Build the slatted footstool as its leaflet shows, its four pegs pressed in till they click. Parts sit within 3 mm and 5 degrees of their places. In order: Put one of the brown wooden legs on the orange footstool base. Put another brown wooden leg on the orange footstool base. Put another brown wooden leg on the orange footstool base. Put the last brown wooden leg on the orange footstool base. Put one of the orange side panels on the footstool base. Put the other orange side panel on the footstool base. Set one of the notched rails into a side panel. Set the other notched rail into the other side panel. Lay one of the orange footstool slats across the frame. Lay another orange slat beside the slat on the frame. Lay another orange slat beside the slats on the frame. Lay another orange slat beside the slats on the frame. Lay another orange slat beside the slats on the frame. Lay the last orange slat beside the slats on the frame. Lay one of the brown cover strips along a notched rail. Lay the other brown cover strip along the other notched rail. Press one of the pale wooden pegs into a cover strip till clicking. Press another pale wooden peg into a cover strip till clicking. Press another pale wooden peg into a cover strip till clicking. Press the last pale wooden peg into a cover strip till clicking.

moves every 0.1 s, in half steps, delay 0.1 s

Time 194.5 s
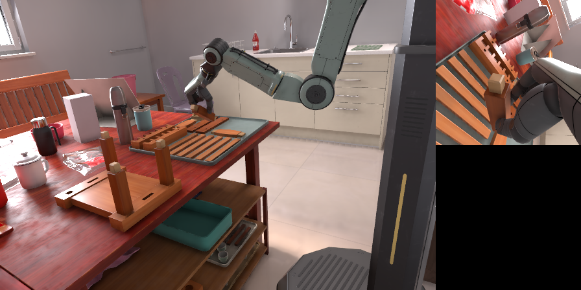C521 R480574536518593531415499553014t520533648i521578650m508554576r486552567e573554480

R443464420478500511500
R441464420478500513500
R443464420480502513500
R443464420480502513500
R443464420480500513500
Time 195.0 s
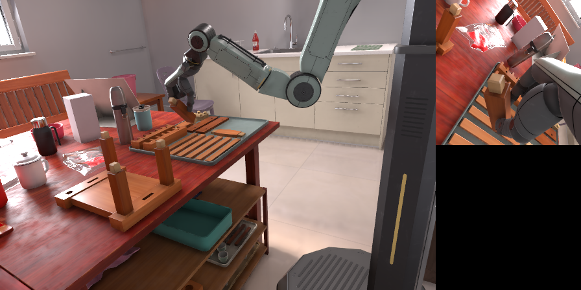C521 R464565512508599513415499553014t520533648i521578650m508554576r486552567e562551479

R443464422480500511500
R443466422480500511500
R445466420480500513500
R445464420480500513500
R445464422480500513500t503518495i502483495
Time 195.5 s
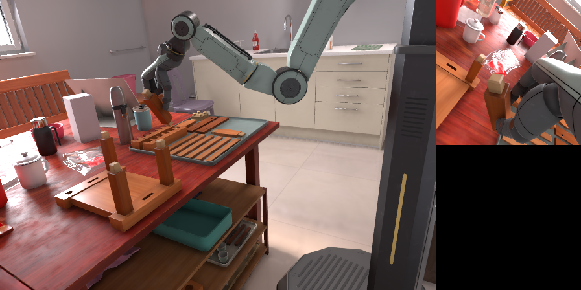C521 R448555489497600495416500554014t520533648i521578650m508554576r486552567e550546476

R443464420480500513500
R443466420480500513500
R445466422480500513500
R445466422481500515500
R445466422481500515500
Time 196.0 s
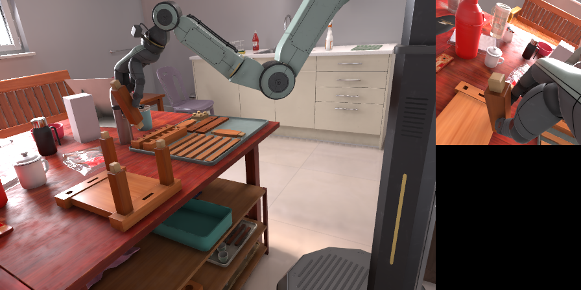C521 R432545466486596477416500554014t521533648i520578650m508554576r486552567e540541470

R445468422480500513500
R445466422480500513500
R445466422480500513500
R445468422480500513500
R447470426482500513500
